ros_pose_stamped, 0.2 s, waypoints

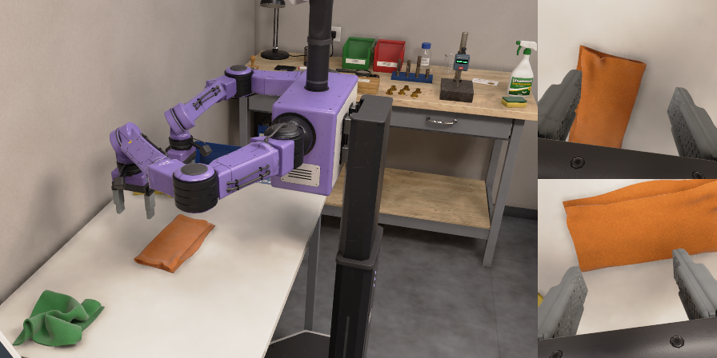R 417 117 346, 0 0 -100, 2 100 0, 80. L 464 318 355, 0 -1 -100, 100 1 0, 80. Base. Camera -282 1505 1159, 26 -85 -46, -95 -30 2
right_pose: {position: {x: 0.4165, y: 0.1170, z: 0.3455}, orientation: {x: 0.011, y: 1.000, z: 0.000, w: 0.002}}
right_gripper: {position: 0.0801}
left_pose: {position: {x: 0.4644, y: 0.3180, z: 0.3550}, orientation: {x: 0.704, y: 0.710, z: -0.002, w: 0.003}}
left_gripper: {position: 0.0804}
base: {forward: 0.0000, left: 0.0000, turn_left: 0.000}

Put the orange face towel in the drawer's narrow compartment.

right_pose: {position: {x: 0.4163, y: 0.1165, z: 0.3455}, orientation: {x: 0.006, y: 1.000, z: 0.001, w: 0.002}}
left_pose: {position: {x: 0.4638, y: 0.3175, z: 0.3547}, orientation: {x: 0.704, y: 0.710, z: -0.001, w: 0.003}}
base: {forward: 0.0166, left: 0.0000, turn_left: 0.002}
